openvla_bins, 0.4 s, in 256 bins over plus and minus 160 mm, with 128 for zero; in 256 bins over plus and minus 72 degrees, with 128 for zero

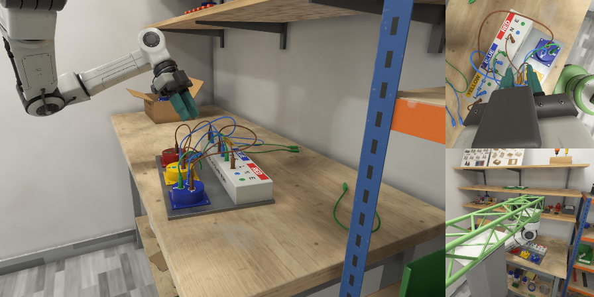R -93 -95 833, 47 88 -5, -57 27 -77, 29. Base. Camera 387, -1 -94 -33

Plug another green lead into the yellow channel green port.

194 143 107 150 150 158 80 128 128 128
